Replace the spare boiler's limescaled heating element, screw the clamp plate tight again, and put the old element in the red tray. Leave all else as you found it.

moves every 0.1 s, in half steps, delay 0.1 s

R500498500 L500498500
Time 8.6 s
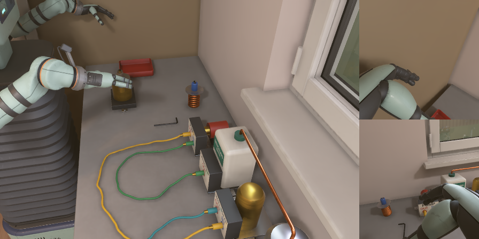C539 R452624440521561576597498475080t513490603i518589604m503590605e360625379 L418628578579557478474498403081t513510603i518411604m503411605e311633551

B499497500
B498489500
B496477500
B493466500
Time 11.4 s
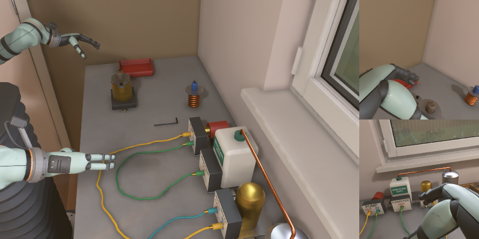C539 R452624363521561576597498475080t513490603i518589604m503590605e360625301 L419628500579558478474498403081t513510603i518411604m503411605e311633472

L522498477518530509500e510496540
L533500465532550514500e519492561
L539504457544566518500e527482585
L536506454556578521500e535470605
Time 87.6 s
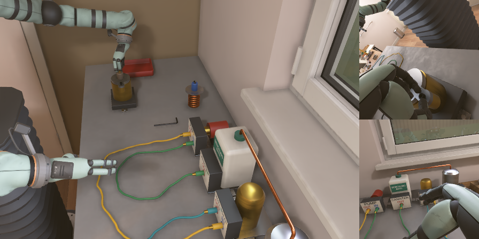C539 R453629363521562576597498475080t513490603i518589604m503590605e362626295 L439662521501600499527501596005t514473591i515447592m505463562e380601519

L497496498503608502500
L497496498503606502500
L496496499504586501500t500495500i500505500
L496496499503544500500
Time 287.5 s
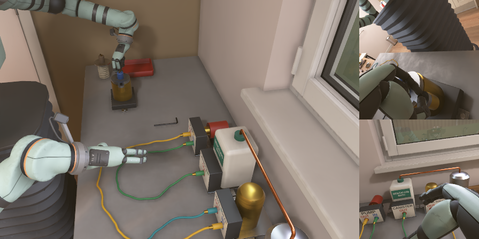C539 R469629371521562576597498475080t513490603i518589604m503590605e378625303 L438662521500600500538500592000t514469590i516451591m506462553e381596537

L496498495500614500500t502489495i502510494
L498498496502574501500t501496498i501504498
L498498496502530501500t499500500i500499500
Lt499501500i498498500
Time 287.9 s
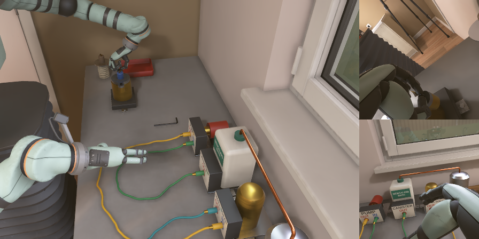C539 R469629371521561576597498475080t513490603i518589604m503590605e378625303 L438662521500600500591500541000t515470590i517452591m506462553e392596532

Lt500502500i499497500
Lt500502500i499497500
L498496499
hold
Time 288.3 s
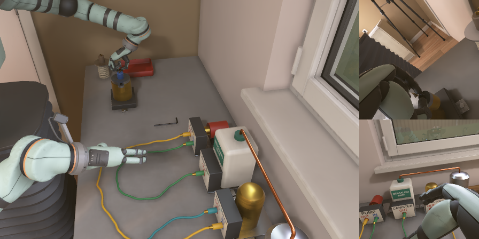C539 R468629371521561576597498475080t513490603i518589604m503590605e378625303 L438662520500600500592500539005t515472590i515449591m506462553e393596532

Lm500501502
Lm500501505
Li500499500
Lt500501500m500500505
Lm500500505
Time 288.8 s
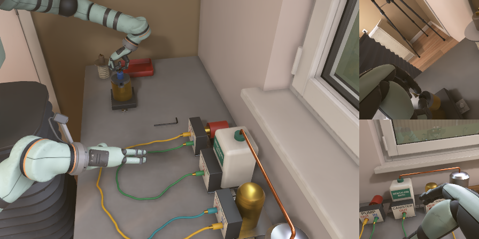C539 R468629371521561576597498475080t513490603i518589604m503590605e378625303 L438662520500600500592500538005t514473590i515448591m506463557e393596532

L498498499500494500500
L498498499500460500500
L499498502500418500500
L498496503500398500500
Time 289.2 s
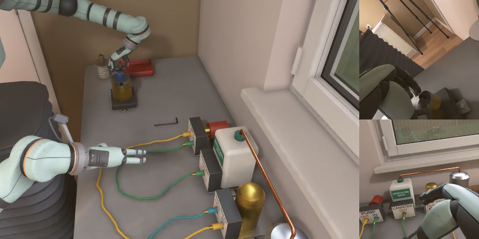C539 R469629371521561576597498475080t513490603i518589604m503590605e378625303 L438662520500600500587500550006t514474590i515447591m506463562e392596532

L499496502500394500500
L499498502500394497500
R498498499 L499498502500394497500
L499496502498394499500
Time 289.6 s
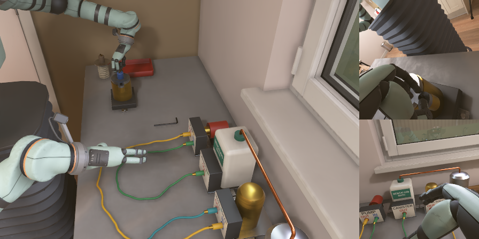C539 R468629371521561576597498475080t513490603i518589604m503590605e378625303 L438662521500600500526500597006t514474590i515447591m506463562e379596537

L499496502498394499500
L499498502501392498500
L499498502501394498500
L497496500500404497500
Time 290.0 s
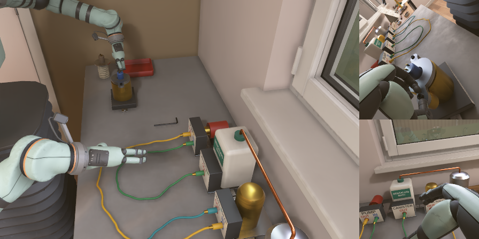C539 R468629371521561576597498475080t513490603i518589604m503590605e378625303 L438662522499600501448499585006t514474590i515448591m506463562e361592541

L497496498500416497500
L496498495500422500500e476478505
L497498490498422499500e458538486
L498496496500416497500e445588467
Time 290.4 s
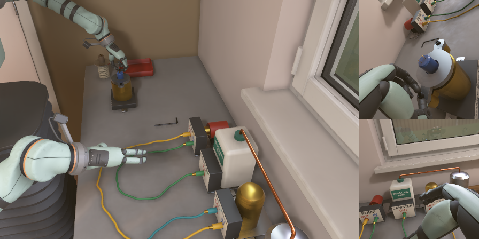C539 R468629371521561576597498475080t513490603i518589604m503590605e378626303 L438662522499600500406499535006t514474590i515447591m506463562e354585543

L498496503501406498500
L496496505503398500500
L498496503503394500500
L499498502503390500500
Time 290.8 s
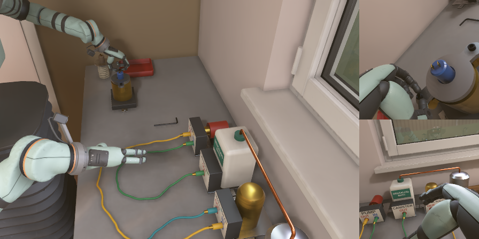C539 R468629371521561576597498475080t513490603i518589604m503590605e378626303 L438662521499600499403499477006t514474590i515447591m506463562e345605535

L498498499504392501500
L498498496503394502500t500499500
L498498496503424502500t500495500i500504500
hold
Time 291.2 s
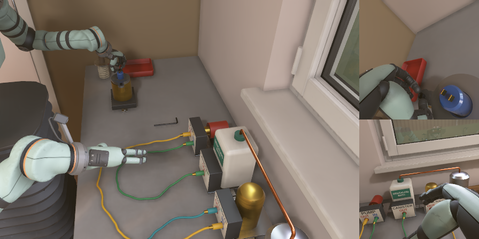C539 R468629371521562576597498475080t513490603i518589604m503590605e378626303 L437662522501600499458500409006t514474590i515447591m506463562e354628515

L497498498500494503500i500504500
Lt500498500i500499500
Lt500498500
Lt500501500i500502500
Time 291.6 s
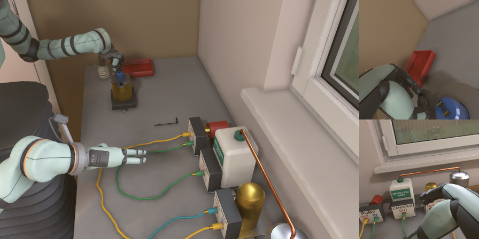C539 R469629371521561576597498475080t513490603i518589604m503590605e378626303 L437662521500600500471500404000t514469590i515450592m506463562e358632509

L498498499t501498498i501506498m500500499
Lt501497498m500500498
Lt500498499
Lm500500498
hold
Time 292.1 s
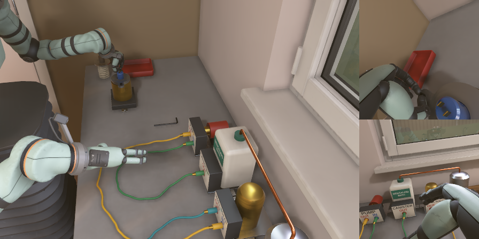C539 R468629371521561576597498475080t513490603i518589604m503590605e378626303 L437662521500600500471500404000t515469590i515451591m506463559e358633509

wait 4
L500498500500550500500
L500498500500600500500
L497500500500618500500
L497498500497620500500t501496498i501505498
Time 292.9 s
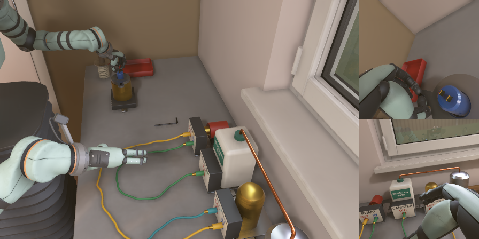C539 R469629371521561576597498475080t513490603i518589604m503590605e378626303 L438662521499600501439500420000t515469590i515451591m506463559e351623522

L500498497497620500500m500500499
L501498496497618500500t501496498i501506497
L498496499498602499500t501495498i501507497e541378552
L498494506497586498500t500495498m500500499
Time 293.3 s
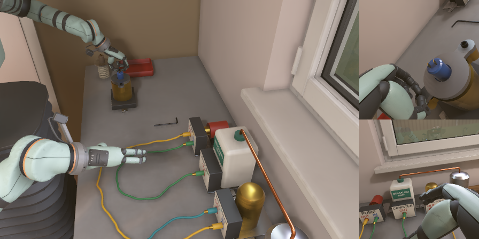C539 R468629371521561576597498475080t513490603i518589604m503590605e378626303 L438663520498600501400498498000t515467589i516453591m506463558e348596539

L500494510498580499500t500495498i501505498e539456514
L503494510500590500500t499499500i500502500e528518496
L504494508498606499500
L505496506497614498500m500500501
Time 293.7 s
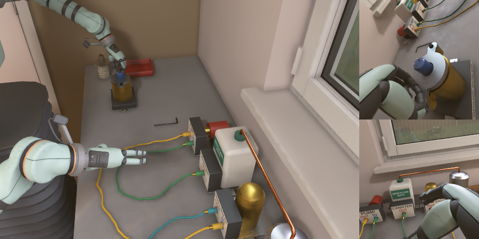C539 R468629370521561576597498475080t513490603i518589604m503590605e378625303 L437662520498600502420498560000t517465588i516454591m506463557e356587543

L505496504496618499500
L506496502497620500500
L507496500500618500500
L507496498500618500500
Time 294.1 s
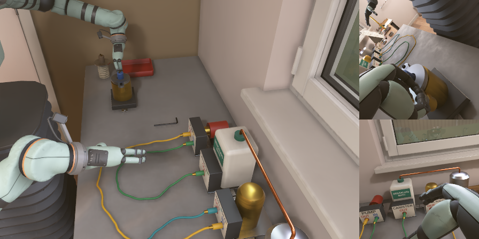C539 R468629371521561576597498475080t513490603i518589604m503590605e378625303 L437662521500600499495501600000t517465589i516454591m506463558e371595539

L506496495502620501500
L505496494502620501500
L505496494500614500500
L505494494500574500500t497502500i500500499m499500501
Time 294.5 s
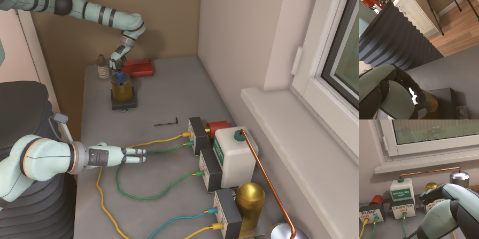C539 R468629371521562576597498475080t513490603i518589604m503590605e378625303 L437662521500600500574500567000t518465589i516455591m506463558e388596533

L503494492502530501500t497505501i500496500m499500502
Lt497508502i499494500m500501503
Li499494500
L500496493t497505501m500500502
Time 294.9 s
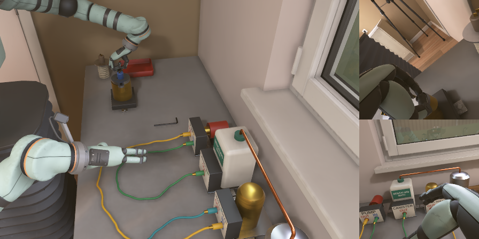C539 R469629371521562576597498475080t513490603i518589604m503590605e378625303 L438662521500600500592500539000t517470589i516451591m505464560e392596532

hold
Lt500501500
hold
hold
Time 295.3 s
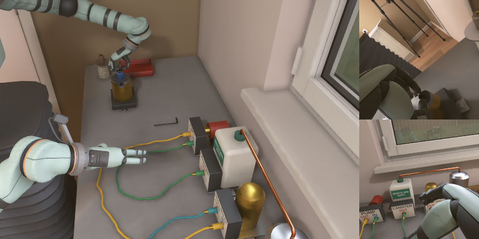C539 R468629371521561576597498475080t513490603i518589604m503590605e378625303 L438662520500600500592500539006t514474590i515447591m505464562e393596531

hold
L498496499500454500500
L498496499500410500500
L499498502498396499500
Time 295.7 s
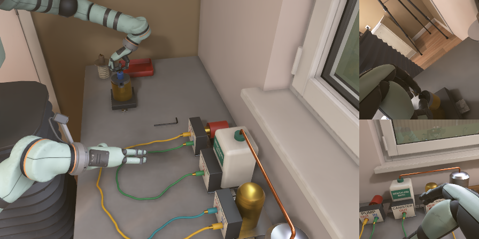C539 R469629371521561576597498475080t513490603i518589604m503590605e378625303 L438662520500600500586500551006t515474590i515447591m505464562e392596532

L498498503500394497500
L498496503501392498500
L499496502498392499500
L500496503498394499500
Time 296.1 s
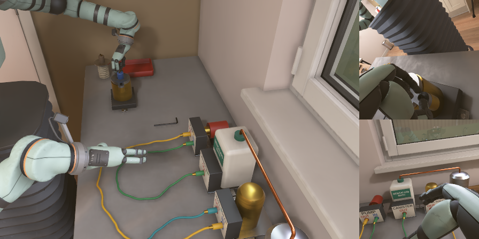C539 R468629371521561576597498475080t513490603i518589604m503590605e378625303 L438662521500600501524499597006t515474590i515447591m505464562e378596537

L499496502501394498500e417476521
L499496502501392498500
L499498502500394497500
L497496500500404497500
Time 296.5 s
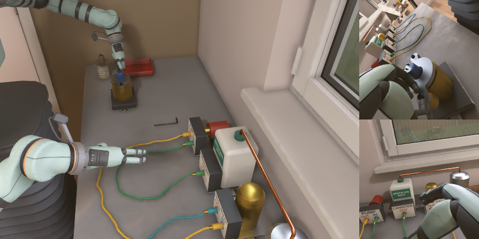C539 R468629371521561576597498475080t513490603i518589604m503590605e378625303 L438662521499600501446499584006t515474590i515447591m505464562e361591542

L496496499501414498500
L496498495498420499500e466498500
L498496493497420498500e450558481
L497496498501414498500
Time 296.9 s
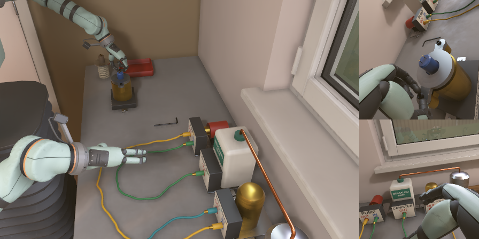C539 R468629371521561576597498475080t513490603i518589604m503590605e378625303 L438662521499600500405499533006t515474590i515447591m505464562e353586543

L498496503503404500500
L498496503503396500500e484612441
L499496502503392500500
L499498502503392500500
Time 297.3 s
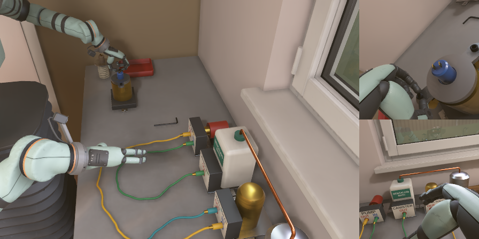C539 R468629371521561576597498475080t513490603i518589604m503590605e378625303 L437662521499600499407499464006t515474590i515447591m505464562e345606534

L498498499503392500500
L500496497503398502500t500498500i500502500
L498498496503434502500t500495500i501504500
L498500496503476502500i501504500
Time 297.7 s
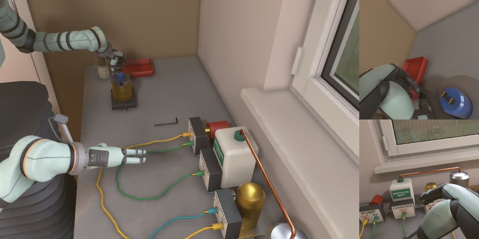C539 R468629371521562576597498475080t513490603i518589604m503590605e378625303 L437662522501600499461499408006t515474590i515448591m505464562e355629514

Li501505500
L498498499t500498500i500499500
Lt500500499i500502499
Lt501495496i501508495m500500498
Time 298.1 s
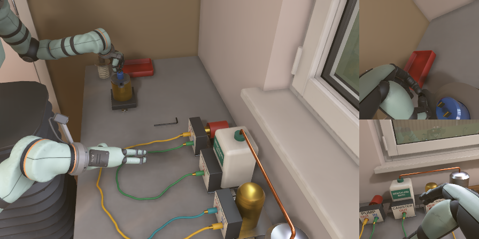C539 R468629371521561576597498475080t513490603i518589604m503590605e378625303 L437662521500600500471500404000t515470591i516450592m505464562e357632509

Lt501489493i502513492m500500497
Lt502488493i503514491
Li502515492m500500497
hold
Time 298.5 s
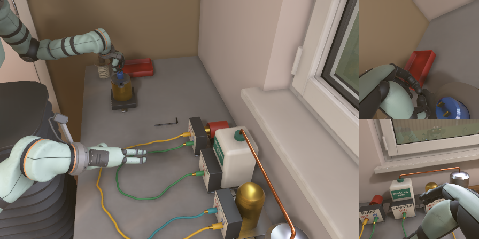C539 R468629371521561576597498475080t513490603i518589604m503590605e378625303 L437662521500600500471500404000t515469589i516451591m505464559e357632509

Lt502488493m500500497
L497498498i503514491
L497498498500506500500
L498498499500544500500m500500498
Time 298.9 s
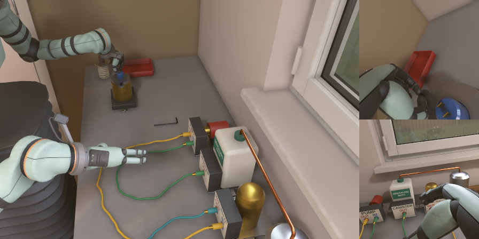C539 R469629371521561576597498475080t513490603i518589604m503590605e378625303 L438662521500600500471500404000t515469589i515451592m505464556e358632509

L500498500500590500500
L498498499499614502500
L498500499499618502500i503514491m500499498
L500500497497620500500
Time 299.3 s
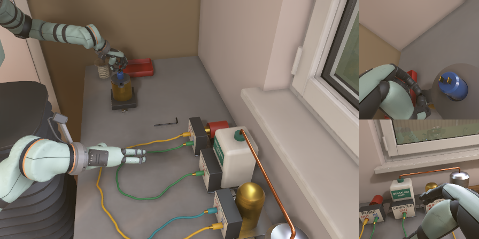C539 R468629371521561576597498475080t513490603i518589604m503590605e378625303 L438662522500600501418500443000t515469589i515451592m505464554e348616527

L498500496497618500500
L498498496498604499500e538378553
L498498499500586500500
L500498503502578501500
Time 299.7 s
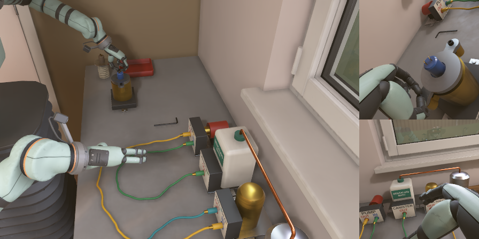C539 R468629371521562576597498475080t513490603i518589604m503590605e378625303 L438662521500600500402500522000t514469589i516451592m505463553e350589542

L500498503502590501500e531514498
L502498501500604500500
L501498498496614499500
L501498498496618499500
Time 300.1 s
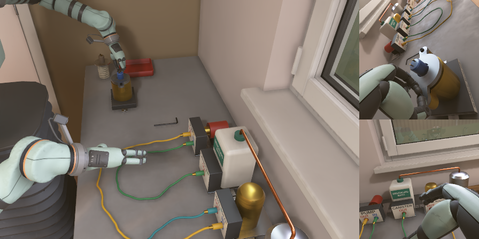C539 R468629371521561576597498475080t513490603i518589604m503590605e378626303 L438662521499600501440499580000t515469589i516451592m505463553e358588543

L501496496498620499500
L501498496500620500500
L499498494502618501500
L499498494502618501500
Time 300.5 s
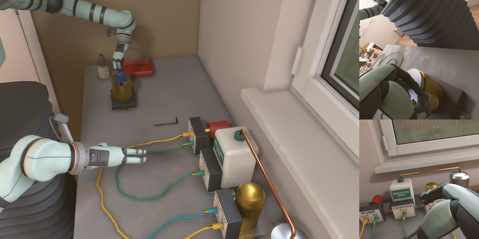C539 R469629371521562576597498475080t513490603i518589604m503590605e378626303 L438662521500600499525501597000t515470589i516452592m505463553e376595538

L499498494500620500500
L496498495500616500500t501488494i502512492
L498496496500580500500t500495498i501505497
L498498496502534501500t500500499i500499500
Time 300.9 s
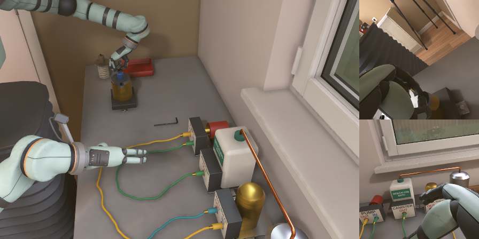C539 R469629371521562576597498475080t513490603i518589604m503590605e378626303 L438662521500600499589500545000t515470590i516452591m505463553e391596532

L498498496t500501500
Lt500502500i499497500
Lt500502500i499497500
hold
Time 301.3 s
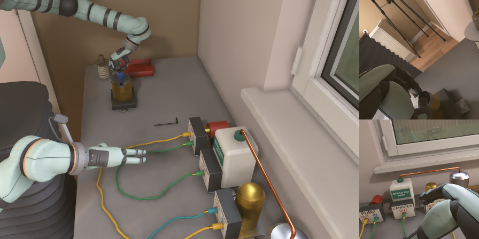C539 R468629371521561576597498475080t513490603i518589604m503590605e378625303 L438662521500600500592500539002t515472590i516451591m505463553e393596532

hold
Li500498500m500501502
Lm500500505
Lt500500501m500501507
Lm500500505
Lm500500504
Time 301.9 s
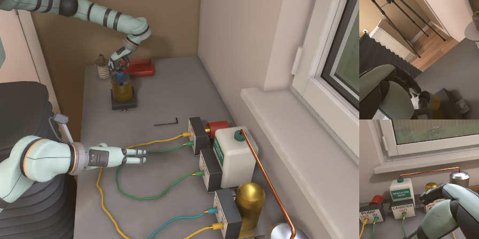C539 R468629371521561576597498475080t513490603i518589604m503590605e378625303 L438662520500600500592500539005t515473590i515447591m505463557e393596531

L498496499498496499500m500500503
L500496500500464497500t499500500
L499498502501422498500
L499498502500400500500
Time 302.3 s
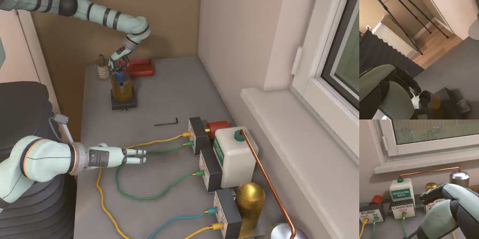C539 R469629371521561576597498475080t513490603i518589604m503590605e378625303 L438662520500600500587500549005t515473590i515447591m505464562e392596532

L499498502500394500500
L499496502500394500500
L499496502498394499500
L498498503500392497500
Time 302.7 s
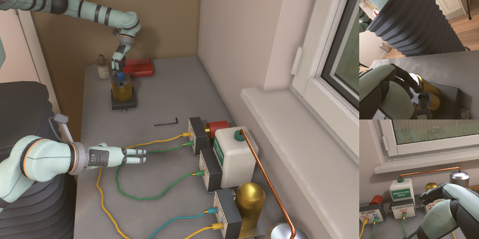C539 R468629371521561576597498475080t513490603i518589604m503590605e378625303 L438662521500600501538499593005t514473590i515447591m505464562e380596537

L498498503501392498500e415478522
L497496500501394498500
L498498499500394497500i499500500
L499498502500402497500
